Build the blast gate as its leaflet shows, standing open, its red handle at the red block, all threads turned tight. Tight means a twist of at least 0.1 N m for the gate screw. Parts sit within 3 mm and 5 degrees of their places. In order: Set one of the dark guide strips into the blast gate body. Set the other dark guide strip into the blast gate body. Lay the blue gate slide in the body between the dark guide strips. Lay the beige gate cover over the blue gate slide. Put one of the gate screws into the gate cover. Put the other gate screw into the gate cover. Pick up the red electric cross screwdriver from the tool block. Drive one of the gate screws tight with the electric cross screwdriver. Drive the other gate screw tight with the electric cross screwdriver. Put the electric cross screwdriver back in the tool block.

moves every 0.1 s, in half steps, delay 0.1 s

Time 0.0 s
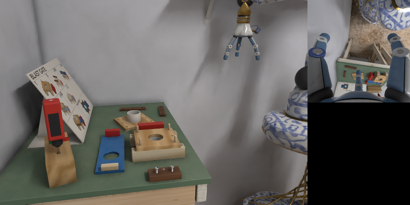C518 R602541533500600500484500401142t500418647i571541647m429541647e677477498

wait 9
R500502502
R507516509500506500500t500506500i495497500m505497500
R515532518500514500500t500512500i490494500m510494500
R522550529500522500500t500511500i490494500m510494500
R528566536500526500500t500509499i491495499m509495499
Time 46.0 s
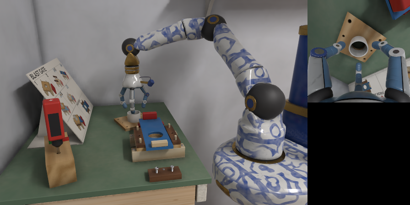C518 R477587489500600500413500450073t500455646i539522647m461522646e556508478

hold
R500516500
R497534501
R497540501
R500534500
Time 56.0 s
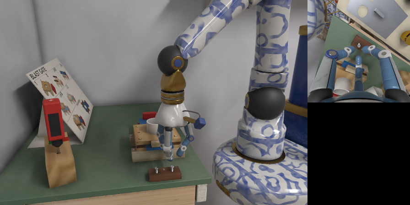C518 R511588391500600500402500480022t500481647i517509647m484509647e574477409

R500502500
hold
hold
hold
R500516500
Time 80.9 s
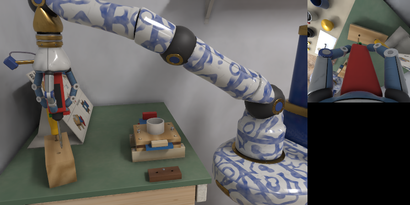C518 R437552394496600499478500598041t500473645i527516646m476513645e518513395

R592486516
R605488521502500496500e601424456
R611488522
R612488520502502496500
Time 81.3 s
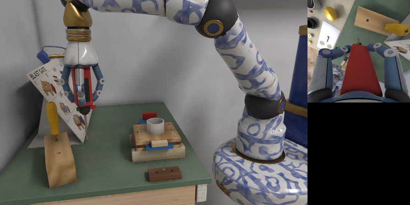C518 R457550398496600499479500598041t500473645i527516646m476513645e540496387

R612488525
R611490527
R611492527502500496500e606448542
R610490528e606450571
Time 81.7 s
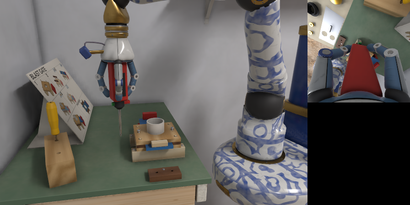C518 R480548404496600499480500598041t500473645i527516646m476513645e563483393

R596494526e592462582
R581502526501500494500e568482538
R570504521e550502468
R571498522502502496500e550512435
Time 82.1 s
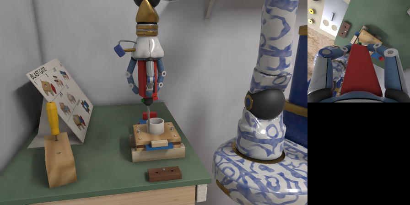C518 R498547410498600499480501598041t500473645i527516646m476513645e579478400

R578494531e550516433
R572494540e542516451
R558496542t500521490m530487483e529512471
R538498546
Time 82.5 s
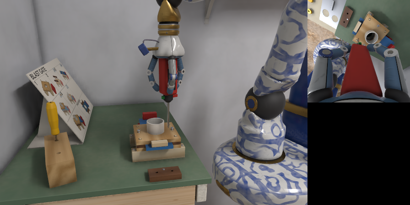C518 R512547418497600499481501598041t500473645i527516646m476513645e589482390

R518498552
R504504550
R499512541e478496510
R498516523e480500500
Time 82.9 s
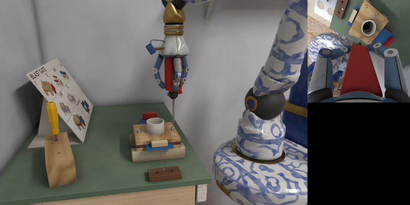C518 R514548428498600499481501598041t500473645i527515646m476513645e587481392

R499512511e488500497
R501506503e496500498
R500502500e498500499
R500500500e498502499
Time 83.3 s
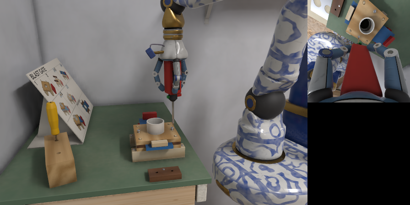C518 R513550429498600499481500598041t500473645i527515646m476513645e585481391

hold
R500498500
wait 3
R498500499
R499504497501500503500
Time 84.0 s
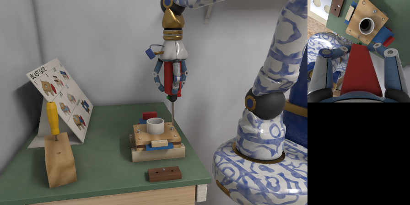C518 R513551429498600500481500598041t500473645i527515646m476513645e585481391

R499506497
R501508498
R500508500
R500508500
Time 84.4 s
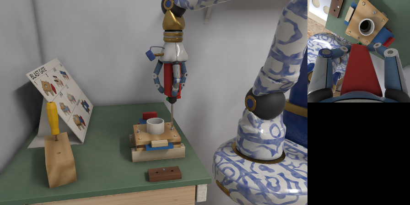C518 R513553429497600500481499598041t500473645i527515646m477514645e585481390

R500508500
R500512500
hold
hold
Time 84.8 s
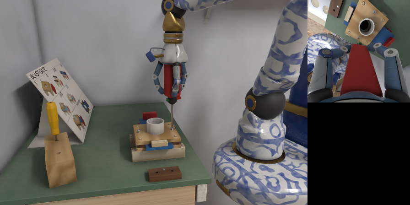C518 R513553429496600500481499598041t500473645i527515646m477514645e585481390

Rt500522490m528484483
hold
R500512500
R500512500
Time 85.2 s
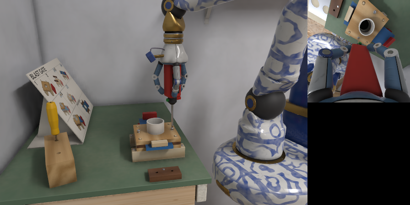C518 R513553429496600500481499598041t500473645i527515646m476513645e585481390

hold
hold
hold
hold
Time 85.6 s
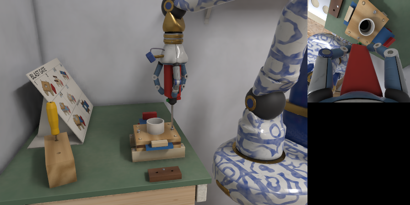C518 R513553429496600500481499598041t500473645i527515646m476513645e585481390

hold
R501510498
hold
R500510500
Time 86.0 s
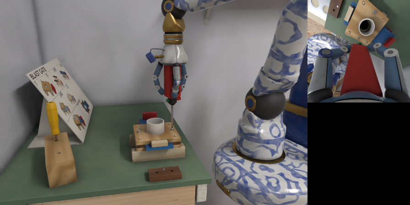C518 R513553429496600500481499598041t500473645i527515646m476513645e585481390

R500510500
hold
hold
R500510500
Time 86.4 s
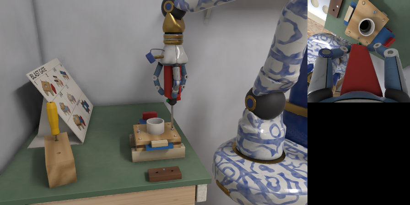C518 R513554429497600500481499598041t500473645i527515646m476513645e585481390

hold
hold
R501510498
hold
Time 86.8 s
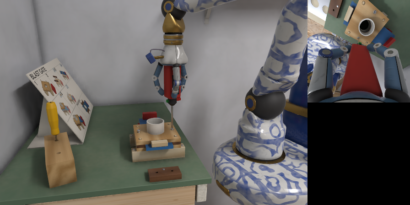C518 R513554429497600500481499598041t500473645i527515646m476513645e585481390

hold
hold
hold
R500510500
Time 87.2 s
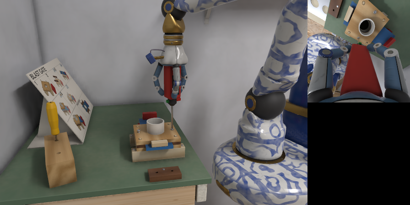C518 R513554429496600500481499598041t500473645i527516646m476513645e585481390

hold
hold
hold
hold
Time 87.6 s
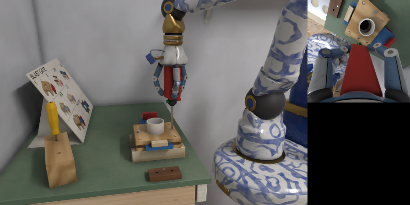C518 R513554429497600500480499598041t500473645i528515646m477513645e585481391

hold
hold
Rt500522489i465485481m526482483
hold
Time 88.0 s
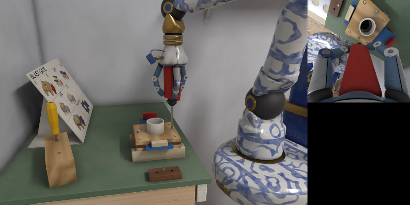C518 R513554429497600500479500598041t500472645i530513646m479515645e585481391

Ri464486480m525481483
hold
hold
R498508499499496502500i463487480m524480483
R498508499499486502500
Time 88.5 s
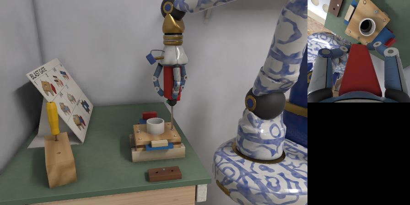C518 R513554429497600500477499597041t500472645i529514646m478514645e585481391

R500506500499480502500
R500506500499478502500
R500504500499478502500
R500502500498478499500
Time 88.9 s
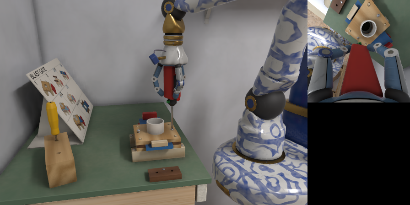C518 R513554429496600500462499593041t500473644i527516646m476512645e586481392

R500494500498486499500e498500499
R500484500
R501464498500504500500i466483481m528483483
R498448499500510500500
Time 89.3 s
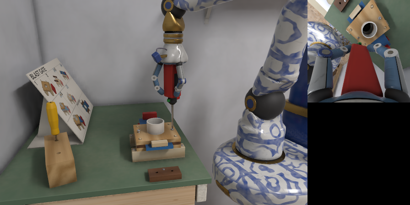C518 R513551429497600499457499590041t500473644i526516646m475512645e586481391

R494444493500514500500
R490448489501514498500
R478460486501510498500
R465472486
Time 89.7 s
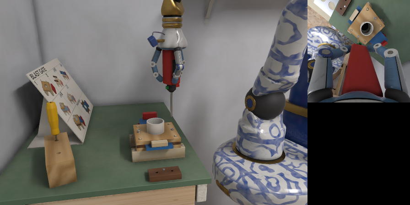C518 R511540427497600500466499594041t500473644i526516646m475512645e584481390

R443482489498504499500i468482481m529484482
R431486493498508499500
R431490497500512500500e464482583
R440492501501512503500e470488585
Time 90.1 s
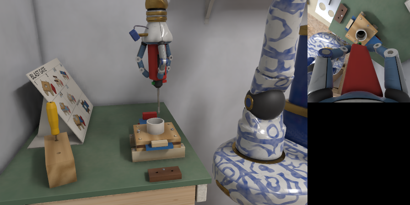C518 R498538425499600500471500596041t500473644i527516646m476512645e577478403

R448494503500514504500e469496558
R454504505498516504500
R459522503499514502500
R466540502500510500500
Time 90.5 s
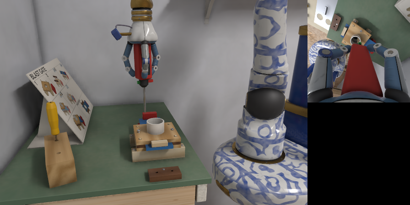C518 R488540425498600499481500598041t500473644i527516646m476512645e568479406

R479548502
R490544502
R497532501499498502500t500522490i468482481m529485482
R500520500499496502500
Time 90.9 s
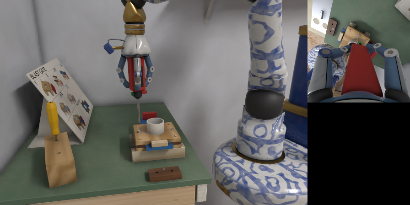C518 R485549425499600499483501598041t500473644i527516646m476512645e564481402

R500508500
R500502500
R500500500
hold
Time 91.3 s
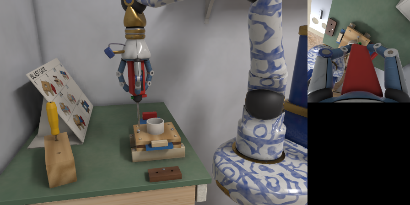C518 R485550425498600499481501598041t500473645i527516646m476512645e564480402

hold
R500498500
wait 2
R501504498502500501500
R502508496504500502500i468481481m530486482
R503510497504500502500
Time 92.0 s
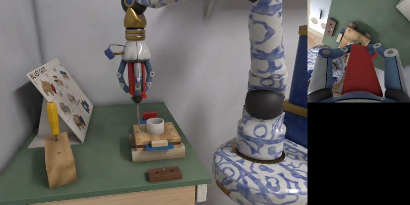C518 R485552425497600500481499598041t500473645i527516646m476512645e565480402

R503510499
R500510500
R500508500
R502508501
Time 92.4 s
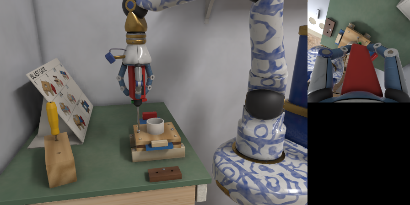C518 R485553425497600501481498598041t500473645i527515646m476513645e565480402

R502512501
R500512500
hold
hold
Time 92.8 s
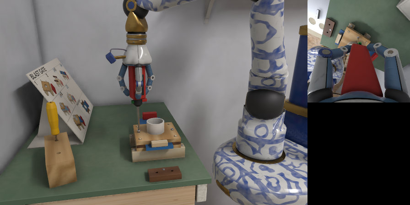C518 R486554425497600501481498598041t500473644i527515646m476513645e565480402

R500512500
hold
hold
Rm529484483
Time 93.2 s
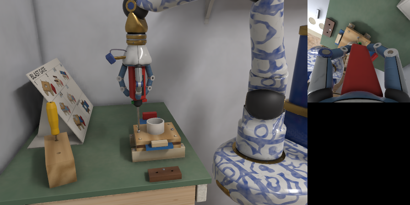C518 R486554425497600501481498598041t500473645i527515646m476513645e565480402

R500510500
hold
hold
R500510500
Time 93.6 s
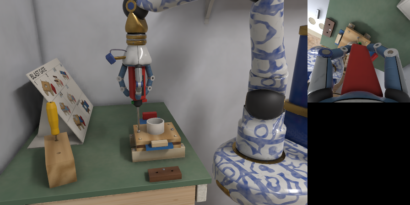C518 R485554425497600501481498598041t500472645i527515646m476512645e565480402

hold
R500510500
hold
R500510500
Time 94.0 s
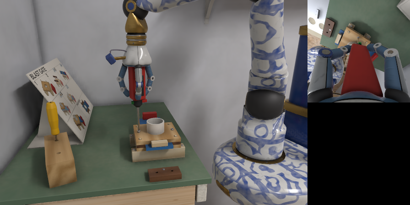C518 R485554425497600501481498598041t500472645i527515646m476512645e565480401

hold
R500510500
hold
R500510500
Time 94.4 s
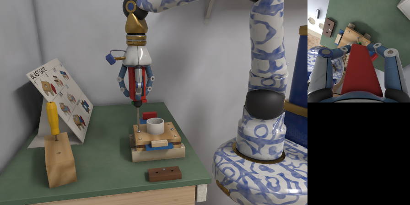C518 R485554425497600501481498598041t500472645i527515646m476512645e565480401

hold
hold
hold
R500510500
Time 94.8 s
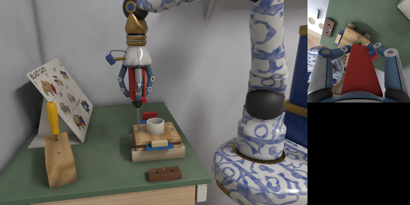C518 R485555425497600501481498598041t500472645i527515646m476512645e565480401

hold
hold
hold
hold
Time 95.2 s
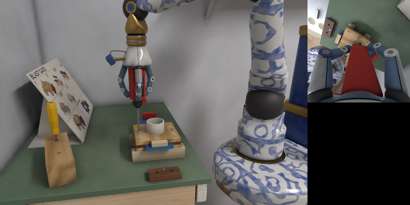C518 R485555425497600501481498598041t500472645i527515646m476512645e565480401

hold
hold
R501508498
hold
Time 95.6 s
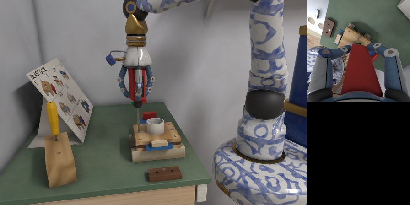C518 R486555425497600501481498598041t500472645i528515646m477513645e565480401

R500510500
hold
hold
Ri465485481m526483483
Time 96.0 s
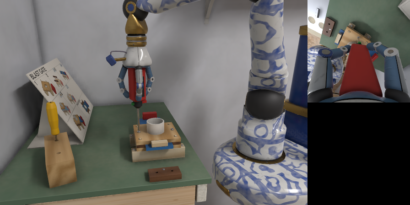C518 R486555425498600501480499598041t500472645i531512646m479515645e564480401

hold
Ri463488481m524481484
hold
R497508501502502501500
R497508501502492501500i462488481m523480484
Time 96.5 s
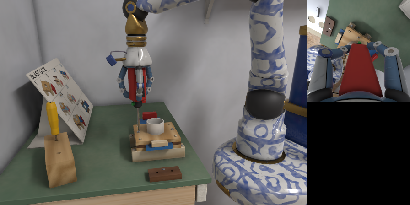C518 R486555425498600501479498598041t500472645i530512646m479514645e564480401

R498506499499482502500
R500506500499476502500
R500504500500474500500
R500504500500472500500m526482482
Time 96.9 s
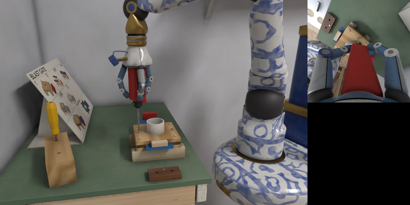C518 R486555425497600500463498593041t500472645i528515646m477512645e565480404

R500502500500474500500
R500494500500482500500
R498486499
R495476498
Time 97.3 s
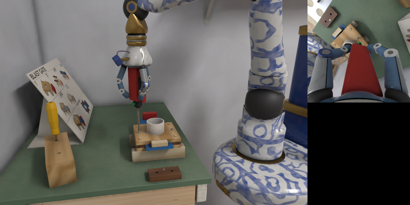C518 R485554425497600500451498587041t500472645i526516646m475511645e566479405

R486474492i468483481m529484482
R465480480
R447490471500502500500
R427496462500508500500
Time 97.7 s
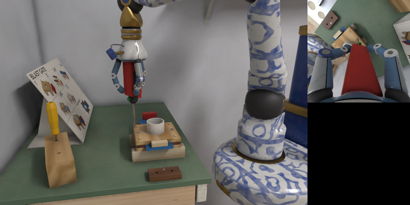C518 R479550421497600500451498587041t500472645i526516646m475511645e560482400

R415498455500512500500i468482481m530485482
R408498451500516500500
R406498450500518500500
R407498453499518502500
